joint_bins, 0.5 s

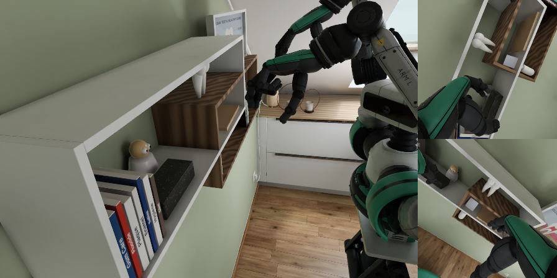R joints 163 -10 -96 28 118 -115 42, 294 50 218, 0 0 -100, 100 0 0, 96, tips 15 -12 123, 21 106 124, 4 106 125, -13 107 122, -28 104 102. L joints 1 129 58 87 114 -88 -2, 348 292 173, 36 28 -89, -87 44 -21, 59, tips 15 -11 124, 24 -85 126, 6 -86 125, -10 -40 66, -21 -39 59. Torso joints 461. Camera 281 832 391, 32 -83 -46, -94 -31 -9

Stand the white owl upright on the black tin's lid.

128 128 128 129 128 128 128 255 128 128 128 128 128 128 128 128 128 128 128 128 128 128 128 109 102 126 152 107 183 67 168 128 128 128 128 128 128 128 128 128 128 128 128 128 128 128 128
